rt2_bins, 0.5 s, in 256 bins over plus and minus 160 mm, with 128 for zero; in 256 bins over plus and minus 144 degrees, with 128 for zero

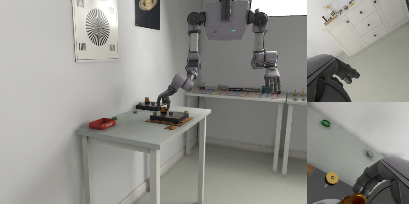R 394 -360 75, -1 -1 -100, -35 -94 1, 45, tips 15 17 124, 23 77 125, 5 77 125, -12 42 60, -27 39 54. L 310 280 215, 0 0 -100, -100 0 0, 96, tips 15 12 123, 26 -105 124, 5 -107 125, -16 -106 122, -40 -102 103. Base. Camera 1988 88 434, -93 -30 -19, -31 95 0

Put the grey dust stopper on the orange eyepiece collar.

0 127 127 145 128 128 128 138 128 128 128 128 128 128 128 127 128 128 127 132 128 127 131 128 128 128 128 128 128 0 128 128 128 128 128 128 128 128 128 128 128 128 128 128 128 128 128 128
